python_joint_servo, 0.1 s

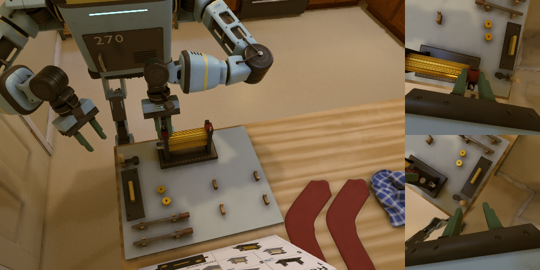R joints 74 44 -56 127 -118 88 26, 438 -130 180, 30 31 -90, 71 -70 0, 44. L joints 91 29 -85 125 -128 97 92, 420 77 141, 38 0 -92, 0 -100 0, 23. Torso joints 463. Base. Camera 971 38 872, -57 17 -80, 24 97 4
right.servo_j([1.290, 0.762, -0.976, 2.224, -2.053, 1.531, 0.453])
right.gripper.move(0.044)
left.servo_j([1.596, 0.499, -1.486, 2.174, -2.227, 1.692, 1.608])
left.gripper.move(0.023)
torso.move(0.463)
base.move(0.000, 0.000, 0.000)

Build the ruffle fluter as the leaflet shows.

right.servo_j([1.285, 0.736, -0.990, 2.205, -2.094, 1.538, 0.496])
right.gripper.move(0.032)
left.servo_j([1.596, 0.500, -1.485, 2.173, -2.227, 1.691, 1.607])
left.gripper.move(0.033)
